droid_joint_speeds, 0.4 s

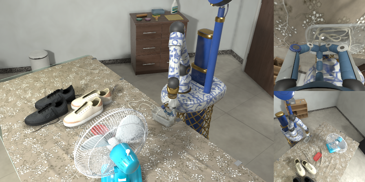R joints -6 15 30 139 -16 28 158, 304 161 63, -1 0 -100, -34 -94 0, 0, tips 0 -8 134, 6 4 134, -7 5 134. Torso joints 467. Camera 1307 1118 1154, -50 -67 -55, -80 60 0

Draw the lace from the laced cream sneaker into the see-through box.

[-0.02, 0.00, -0.01, -0.02, -0.01, 0.04, 0.04, 0.98, 0.000, -0.027, 0.012, 0.032, 0.018, 0.017, -0.028, 0.016, 0.016, 0.000]
